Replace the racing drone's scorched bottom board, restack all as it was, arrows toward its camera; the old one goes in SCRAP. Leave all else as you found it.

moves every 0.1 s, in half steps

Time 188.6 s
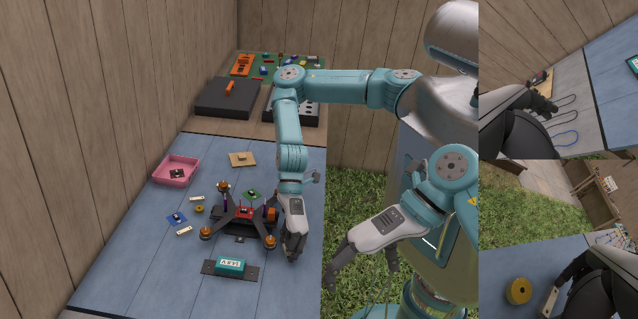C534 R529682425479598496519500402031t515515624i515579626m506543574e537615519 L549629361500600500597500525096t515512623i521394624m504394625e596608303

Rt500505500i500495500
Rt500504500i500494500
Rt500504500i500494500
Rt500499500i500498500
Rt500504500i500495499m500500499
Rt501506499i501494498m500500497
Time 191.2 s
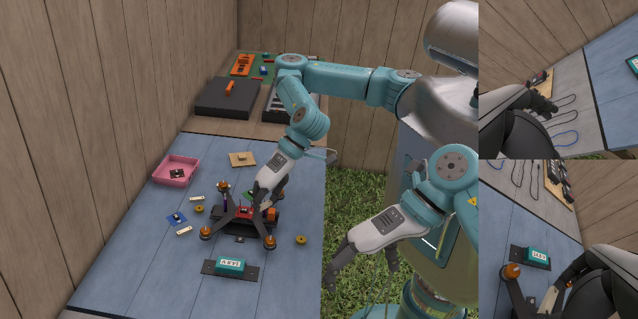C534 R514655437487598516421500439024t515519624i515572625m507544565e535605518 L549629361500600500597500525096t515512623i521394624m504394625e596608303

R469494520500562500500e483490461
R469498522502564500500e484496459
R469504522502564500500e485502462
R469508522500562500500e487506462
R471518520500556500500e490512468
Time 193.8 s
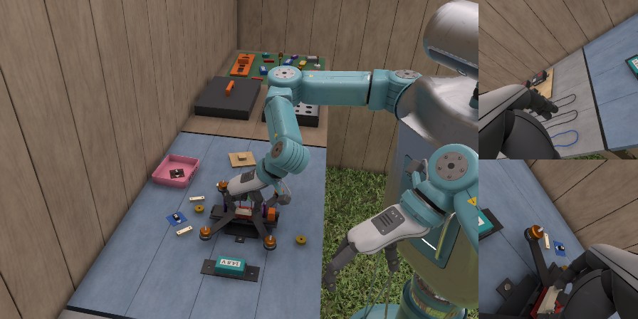C534 R502668445504598521402500520024t515519624i515572625m507545565e530609503 L549629361500600500597500525096t515512623i521394624m504394625e596608303

R500512500
R500510500
R500510500
hold
R500504500
R500500500
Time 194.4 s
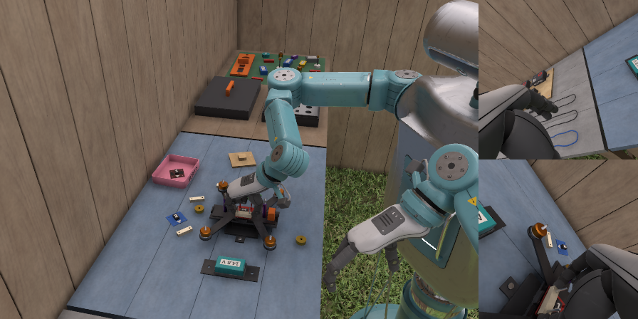C534 R502670445504598521402500520024t515519624i515572625m507544565e530610503 L549629361500600500597500525096t515512623i521394624m504394625e596608303

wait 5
Rt501504499i500496499
Rt500501500i500499500
Rt500499500i500501500
R500500500t500498500i500502500
Rt500498500i500502500
Rt500497500i500503500
Rt500496500i500505500m500499503
Rt500497500m500499505
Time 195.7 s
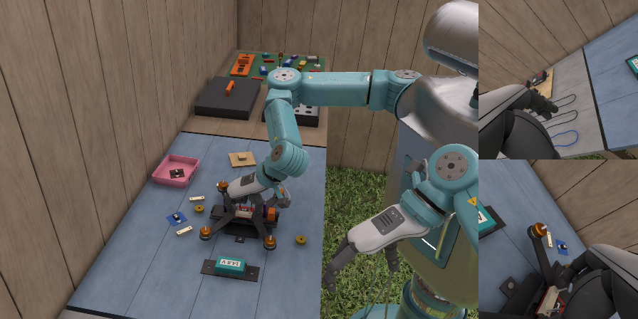C534 R502670445504598521402500520030t515516624i515577625m507544565e530610503 L549629361500600500597500525096t515512623i521394624m504394625e596608303

Rm500499507
Rm500500506
R500494500
R500484500m500500502
R500472500
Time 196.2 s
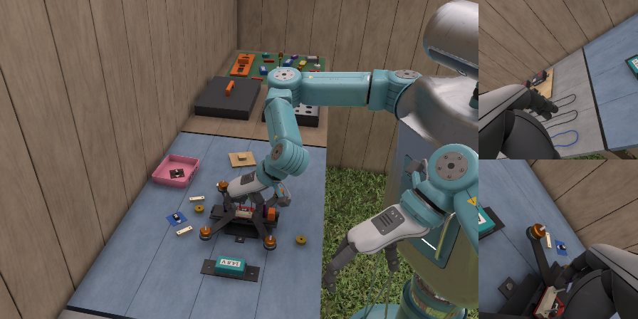C534 R502669445504598521402500520032t515514624i515579625m507543573e530610503 L549629361500600500597500525096t515512623i521394624m504394625e596608303

R500468500m500500501
R500462502
R498450502
R493446507498498500500
R479450519492492501500
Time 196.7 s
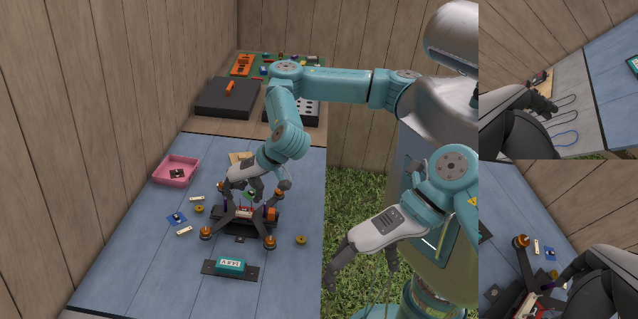C534 R502657446504598520402500519032t515514624i515579625m507543574e530605505 L549629361500600500597500525096t515512623i521394624m504394625e596608303

R465466535486488502500
R448488553481482503500e533494581
R437510562477478503500
R432526567473476502500
R432538567473476502500
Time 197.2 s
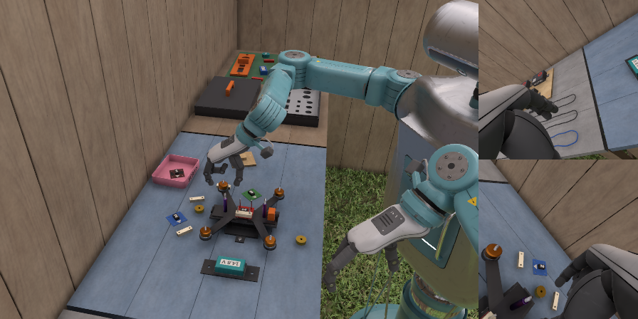C534 R487656459501600503400501502032t515514624i515579625m507543574e539605525 L549629361500600500597500525096t515512623i521394624m504394625e596609303

R432546567474476500500
R434554563476478501500
R439562558478480499500
R449564547480484499500
R467562532488490500500e502518500
